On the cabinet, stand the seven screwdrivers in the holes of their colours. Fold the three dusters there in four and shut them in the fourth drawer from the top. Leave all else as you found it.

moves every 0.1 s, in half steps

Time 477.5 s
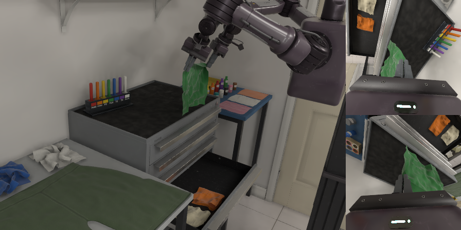C522 R552584627459590514506518402002e644509652 L523578583469591529410462523002e539505490

R538504474 L538504474502500504500
R534510479 L534508479
R527514483 L527512483
R522514486 L520514487499500498500
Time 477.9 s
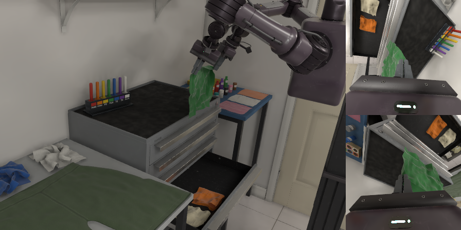C522 R559585622459590515505519402002e646510653 L530580578468590530411461522002e539504486

R516512491 L515512490
R512508493 L511508491499500498500
R509504495499500498500
hold
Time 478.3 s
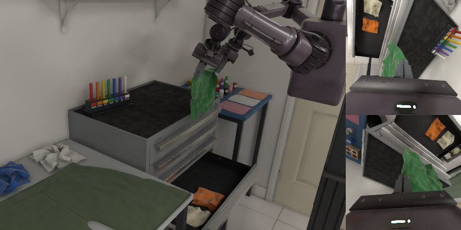C522 R561588620459590515505519402002e647511654 L532582577469590529410462523002e539505486

R502498499
hold
hold
hold
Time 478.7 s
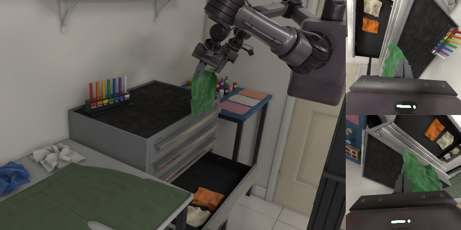C522 R561588620460590514506518402002e647511654 L532582577469590529410462523002e539505486

hold
hold
hold
hold
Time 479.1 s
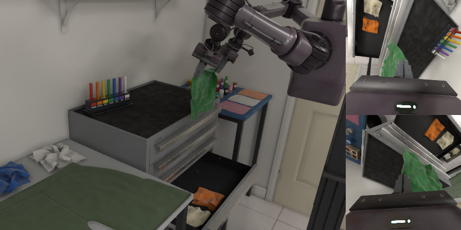C522 R561588620460590514506518402002e647510654 L532582577469590529410462523002e539505486

hold
hold
hold
hold
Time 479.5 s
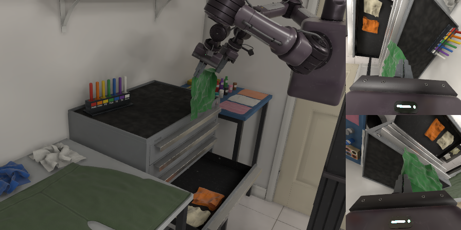C522 R561588620460590514506518402002e647510654 L532582577469590529410462523002e539505486

hold
R501506502 L502506499
R499512503 L500512500
R496518505499500498500 L496518505497500499500
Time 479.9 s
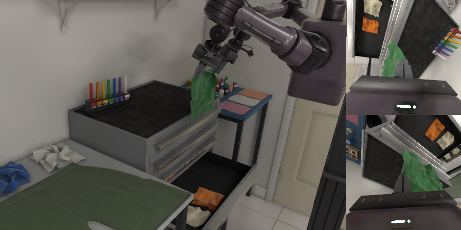C522 R561589621460590514506518402002e646511654 L532583577469590529410462523002e539506486

R490522508 L489520509496500497500
R482516512498498496500 L480514513497500495500
R475504516498500496500 L473506517497500495500
R473500517498500496500 L471502518498500496500
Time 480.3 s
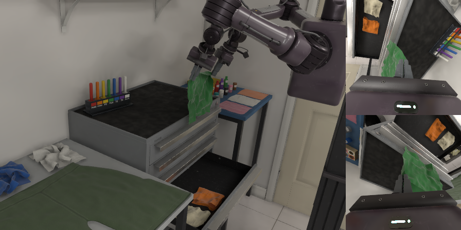C522 R556592624462592513507516402002e643513654 L527587580472592527409466523002e538507490

R471500518498500496500e479498491 L471500518498500496500
R471500518498500496500e478496489 L471500518498500496500
R472500520498500496500 L471502518498500496500
R474506519497500495500 L474508519498500496500e500500530
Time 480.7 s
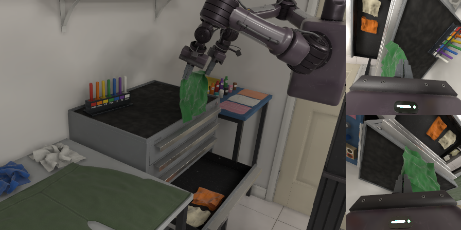C522 R550593627465593511507515401002e639513652 L521588584475593525408469524002e537508495

R475512516 L476514518498500496500
R475516516498500496500 L475516516496500497500
R476518515498500496500 L476518515496500497500
R482516512498500496500 L482518512498500496500
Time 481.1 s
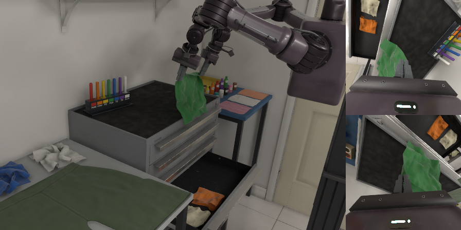C522 R543597632468594509508512401002e634515650 L514592589478595522407472525002e537509501

R487514509 L484514509
R490508508497502499500 L489508506499500498500
R493504504 L495506503
R498502501500500500500 L498502501
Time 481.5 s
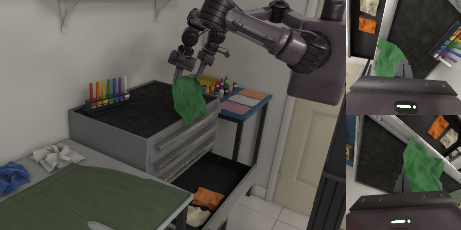C522 R540599634470595508507510401002e631517649 L511594591479595522407474525002e537511504

hold
hold
R502498499
hold
L502498499
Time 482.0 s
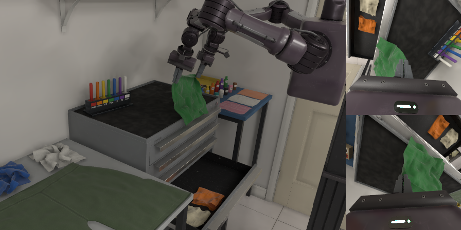C522 R540599634470595508508510401002e631517649 L511595591479595522407474525002e537511504

hold
L503498501
hold
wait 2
R499502503 L497502499
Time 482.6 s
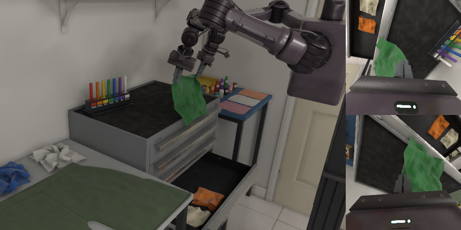C522 R540599634470595508508510401002e631517649 L511595592479595522407474525002e537511505

R496506505 L494506501
R490512508499500498500 L489510506
R487516509 L487514509
R485518510499500498500 L482518510
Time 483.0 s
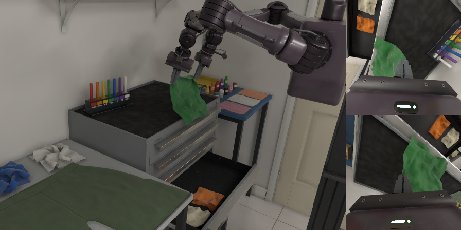C522 R537602636470595507508510401002e629518648 L508597593479595522407474525002e537513507

R483520511 L481520511500502500500
R483522511499500498500 L482522510
R485522510 L486524508
R489524509 L488526507503500501500
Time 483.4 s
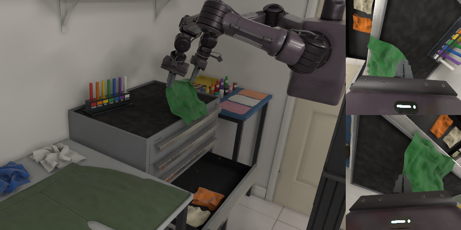C522 R533607639472596506508509401002e625521646 L504602596480595522407474526002e536516510

R490526508500502500500 L489526506
R492524507499500498500 L491522505501500502500
R494518506 L493520504
R497512504 L497514504
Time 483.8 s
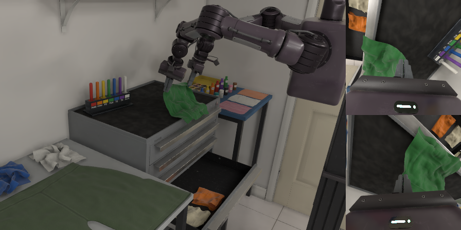C522 R531612640473596506508508401002e622525644 L502608597479595523407473526002e536520513

R499510503e487502489 L498508501
Re487500489
L503500496
hold
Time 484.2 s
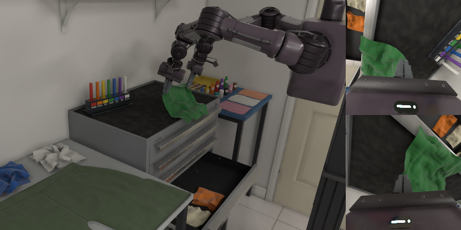C522 R530614641473596506508508401002e621525643 L501610598479595523407473525002e536521513

hold
R507500496 L507502496502500504500e501498502
R511504494499502498500 L512506493503500505500
R516504491 L518508490506500506500
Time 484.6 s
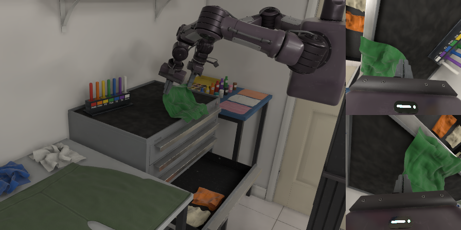C522 R531615641473596506508508401002e621525644 L502611597477594524408471525002e536520512

R520504487 L523512487507500508500
R524506485499500498500 L525518484506498511500
R525508484 L527520483507498512500
R525510484497500499500 L526522485509500513500
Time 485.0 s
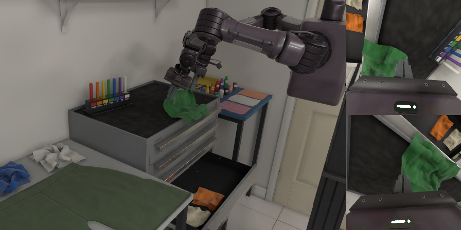C522 R535616638474596505507507401002e624525646 L507614594469591528410463522002e534522506

R525512484497500499500 L525522486509502513500
R528516485498500496500 L526522485509500513500
R528518485498500496500 L526522485510500515500
R528520485 L525522486511500517500e497512490
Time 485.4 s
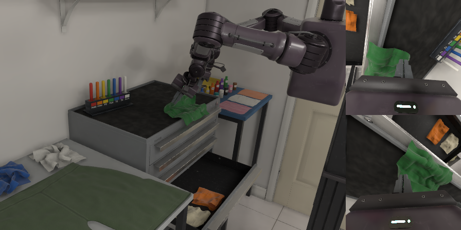C522 R541620634476597504508506400002e626527648 L512620591460585535415452519002e533525501

R527520483498500496500 L524520485511500517500
R530522484 L525516486510500518500
R532520483499500498500 L523516487510500518500
R528516485497500499500 L519514489510500515500
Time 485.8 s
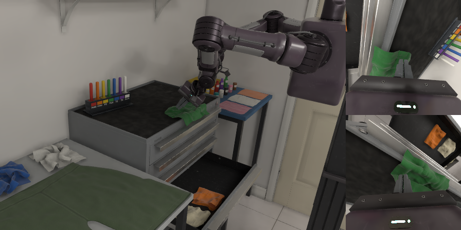C522 R547625631478597503508505400002e629529650 L517624589450576541422440515002e532527499

R523512487 L518510490509500513500e496524493
R518510490499500498500e499502498 L513508491506500511500e497524490
R514508492 L510504492504500507500e498520492
R506502494 Le497514495
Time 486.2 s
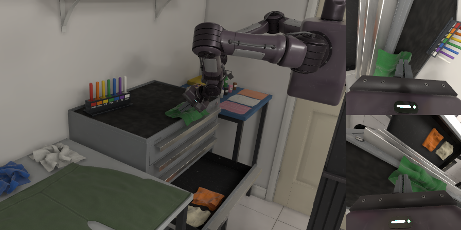C522 R550627629478598502508503400002e630529651 L519626587444569545427433512002e532532496

hold
hold
hold
hold
hold
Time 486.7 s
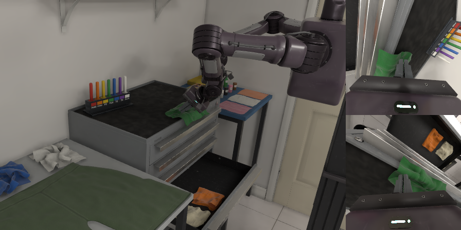C522 R551628629479598502508503400002e630529651 L519626587444569545427433512002e532533496

R507500496 L505500497504500503500
R511502494 L509502495506500506500e499514494
R514502492 L514504492507502512500e500520491
R516504491 L516502491509500516500e501518497
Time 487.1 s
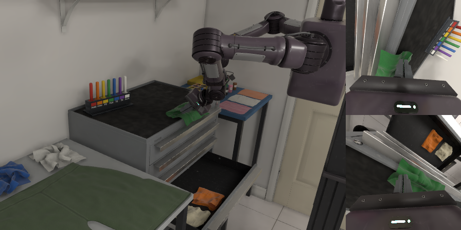C522 R553628627479598502508503400002e631530651 L521627586440564548431428509002e532535494

R519506489 L519504489510500515500e501512502
R522508490 L521506488511500517500e499506514
R518512492 L518510490511500517500e502492540
R515514494 L515514494510502515500e502488558
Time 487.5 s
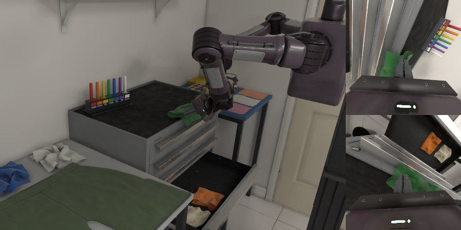C522 R556631626478598502508503400002e633531652 L525629584434554552439421503002e532536498

R511512496499500498500 L513514499509502513500e507518537
R509510495 L509510495509500511500e502550504
R508508493 L507508492507498508500e501558493
R505504493 L502504492506500506500e502548492
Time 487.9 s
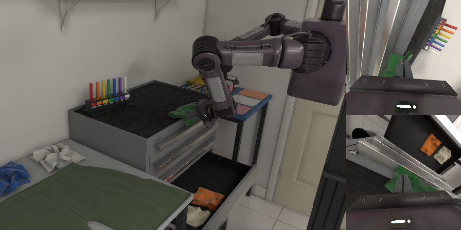C522 R558633625479598501508503400002e633532652 L527632583430545555445416499002e532543502

L503500496503500505500e503530494
hold
R503500501
hold
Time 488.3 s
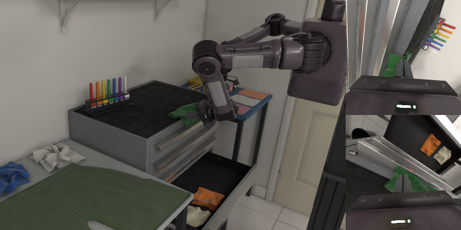C522 R558634625479598501508503400002e633532652 L527632583429543555447415499002e533546502

hold
hold
R502498499500500500522
R502498499 L504498498
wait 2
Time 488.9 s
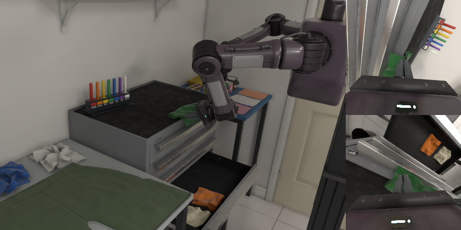C522 R558634625479598501508503400010e633532652 L527632583429543556447415498002e533546502

hold
hold
hold
hold
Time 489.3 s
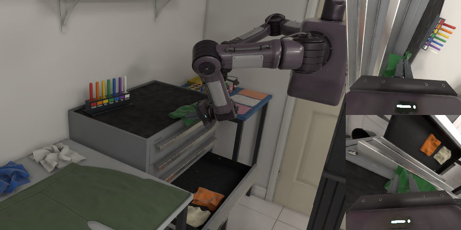C522 R558634625479598501508503400024e633532652 L527632583429543556447415498002e533546502

hold
hold
R502498499
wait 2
R501486497
R501474497500498500497
R497468499498490501500
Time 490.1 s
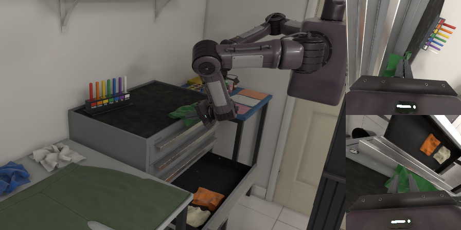C522 R558631624479598501509503400024e633531653 L527632583429543556447415498002e533546502

R494468501499480503500
R489478501497472504500
R487490501496466505492
R487494501496464505500e499490498
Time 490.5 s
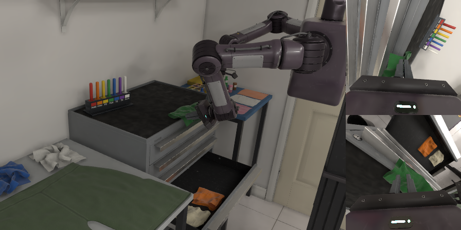C522 R555626625477597494529501404016e635529653 L527632583429543556447415498002e533546502

R487494501497464506497
R487494501497464506500
R488496500496466505497
R488496500496466505500
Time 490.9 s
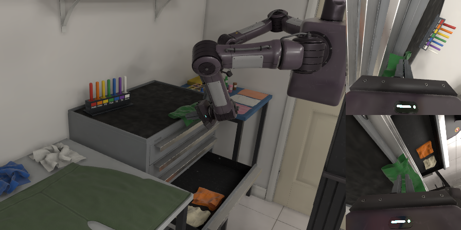C522 R552626625476596485554500416010e635527653 L527632583429543556447415498002e533546502

R488494500497464506500
R488494502498464505500
R488496502498466505497
R488496500496466505500
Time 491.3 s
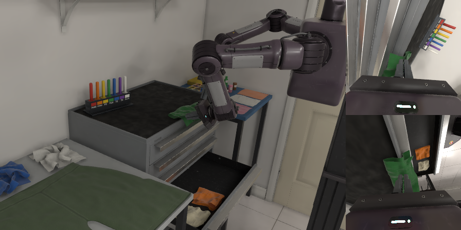C522 R548625626478595477575501433003e633527652 L527632583429543555447415498002e533546502

R490494499496466505495
R489494501497466506500e475496484
R488496500498464508500e475494484
R489498497499466510500e474500482
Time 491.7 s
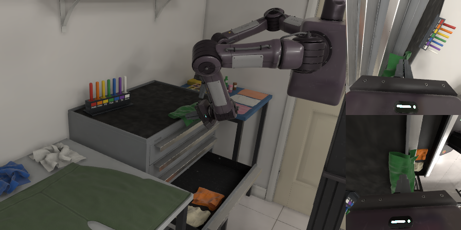C522 R545624626481593468590503456000e629526649 L527632583429543556447415498002e533546502

R487500493500468512500
R485502494501468513500
R486504492500468516500
R486502492500468516500
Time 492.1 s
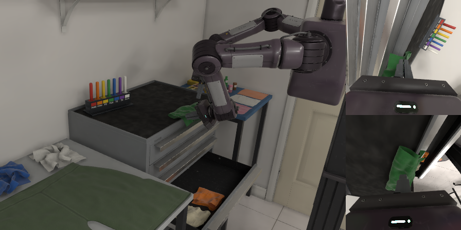C522 R542625625480591463597513480000e626526648 L527632583429543556447415498002e533546502

R487502493502468515500
R486502492502468515500e483518489
R484504493500468516500
R486504492500468516500
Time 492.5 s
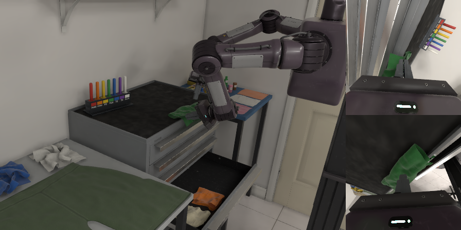C522 R539625623480589459597523502000e623529646 L527632583429543556447415498002e533546502

R486502492502468515500
R486500492500468516500
R486502492500468516500e479518482
R487504493502468515500e478524480
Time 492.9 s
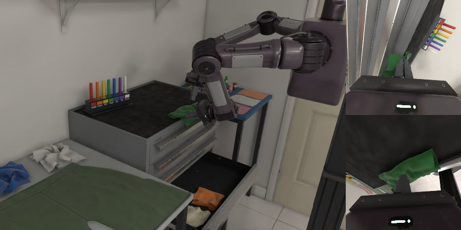C522 R534627622480586453589536529000e620530643 L527632583429543556447415498002e533546502

R487504493502468515500e475518480
R487504493500468516500
R488506491499470514500
R492518493500480509500
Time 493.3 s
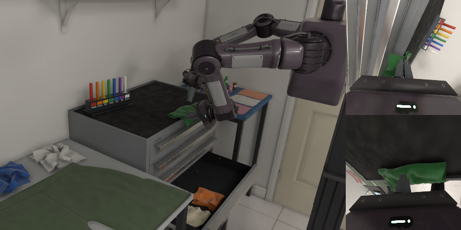C522 R531628620483584449574545549000e615533639 L527632583429543556447415498002e533546502

R494528494501490506500
R498528496
R501524497
R501518497500500500500
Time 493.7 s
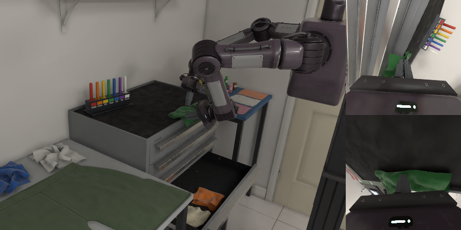C522 R529634620483584448571547553000e613538637 L527632583429543556447415498002e533546502

R501514497
R502506499
hold
hold
R504498500
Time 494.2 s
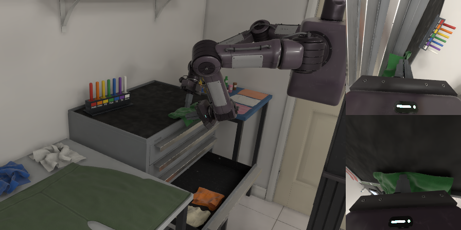C522 R529636619483584448571547553000e612540636 L527632583429543556447415498002e533546502

hold
hold
R503500501 Le501512486
R501500502501500502500 L502498499
R499500503 Le501518481
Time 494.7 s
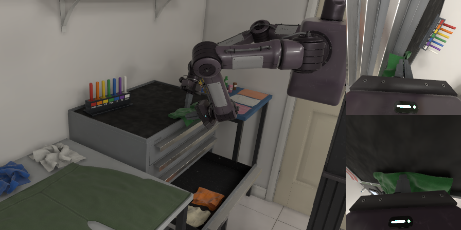C522 R529636620483584448570547553000e612540636 L527632583429543555447415498002e533547501

R497500504 L500498500
R497500504 L498500501
R497500504 L497498504e502516483
R496500505 L499498503e503520480
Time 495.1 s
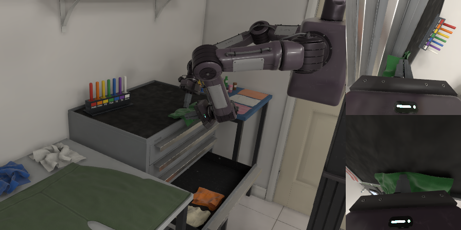C522 R528636621483584448570547553000e611541634 L526632583429543556447415498002e533550498

R495500503 L500498500e503516480
R498500501 L500500500e503516485
Le502512487
R502500499
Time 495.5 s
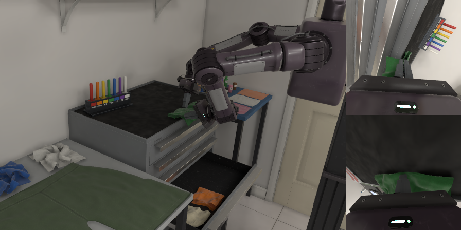C522 R526637622483584449570547553000e610542633 L525632583429543556447415498002e533552495

hold
hold
hold
L504498498500500500510
hold
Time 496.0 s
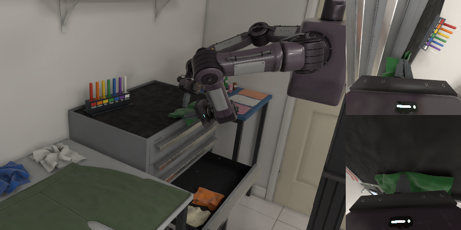C522 R526636622483584449570547553000e610542633 L525632583429544556447415498002e533552495

hold
hold
hold
hold
